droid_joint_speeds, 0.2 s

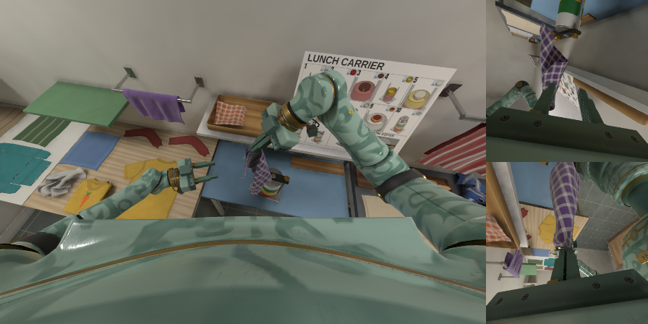R joints 36 27 -41 120 -146 113 103, 340 -38 517, -6 57 -82, -97 -24 -10, 2. L joints 6 41 -44 88 155 -49 -105, 347 109 358, 27 -95 -13, 96 27 1, 45. Torso joints 668. Base. Camera 77 0 908, 48 0 -88, -1 -100 0

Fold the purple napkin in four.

[0.16, 0.01, -0.15, -0.01, -0.03, 0.08, -0.09, 1.00, 0.00, 0.00, 0.00, 0.00, 0.00, 0.00, 0.00, 0.59, 0.000, 0.000, 0.000, 0.00]
